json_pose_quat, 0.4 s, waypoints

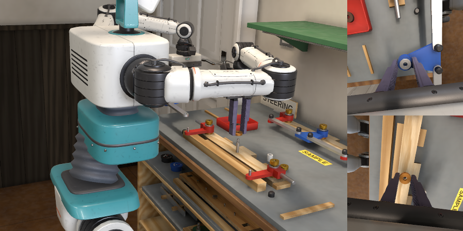R 440 -40 110, 0 0 -100, 100 1 0, 31. L 437 352 124, 0 0 -100, -100 -1 0, 39. Base. Camera -373 -1205 623, 42 85 -32, 90 -43 3
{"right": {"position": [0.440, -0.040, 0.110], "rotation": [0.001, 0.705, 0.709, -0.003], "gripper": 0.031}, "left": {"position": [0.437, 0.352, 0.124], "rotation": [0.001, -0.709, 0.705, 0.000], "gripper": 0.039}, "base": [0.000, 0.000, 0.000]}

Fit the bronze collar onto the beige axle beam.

{"right": {"position": [0.440, -0.047, 0.098], "gripper": 0.000}, "left": {"position": [0.436, 0.351, 0.126], "rotation": [-0.001, -0.709, 0.705, 0.003], "gripper": 0.029}}
